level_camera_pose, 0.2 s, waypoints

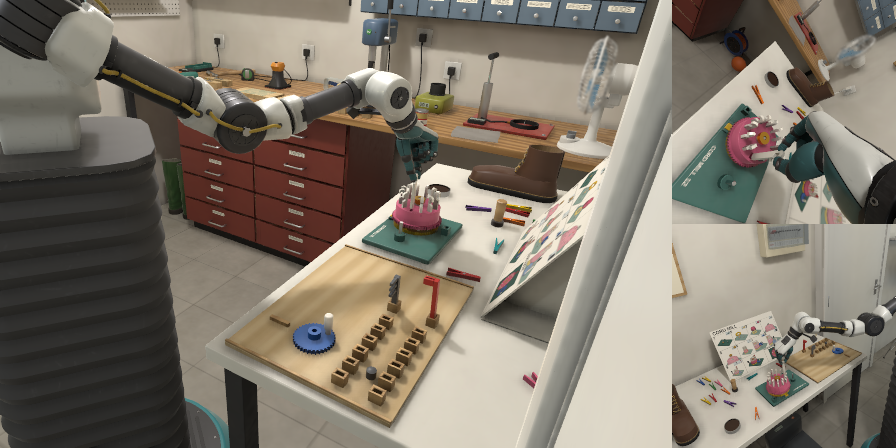R 203 372 1020, 22 96 -15, 55 0 84, 1, tips 15 35 124, 17 58 125, 6 45 62, -10 43 56, -22 42 51. Base. Camera 535, 2 45 90, 100 -5 0
R551593505522596485555500584001t500500500i500500500m500500500r500500500l500500500 B500500500

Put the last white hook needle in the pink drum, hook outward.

R551594505521597485558500582000t502517494i502484494m500499500l500500501
